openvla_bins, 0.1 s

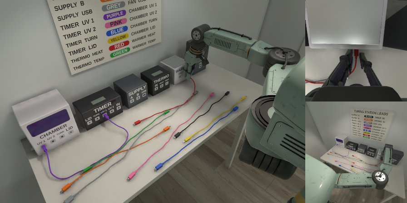R 194 -148 1109, -10 66 75, 76 -43 48, 19. Base. Camera 647, -3 -77 -63

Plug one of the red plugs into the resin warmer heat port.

128 128 128 128 128 128 47 128 128 128
